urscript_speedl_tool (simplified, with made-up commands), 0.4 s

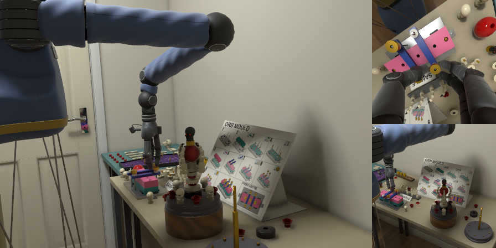R -163 401 1606, 0 100 3, 20 -2 98, 26, tips 0 -25 177, 15 24 178, -15 23 178. Base. Camera 505, -1 15 99, 100 5 0

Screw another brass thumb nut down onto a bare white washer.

speedl(in_tool([-0.005, 0.002, -0.001, -0.01, 0.05, -1.74]), a=5)
rq_move(211)
set_thumb([0.000, 0.000, 0.000])
set_index([0.000, 0.000, 0.000])
set_middle([0.000, 0.000, 0.000])
set_base([0.000, 0.000, 0.000])
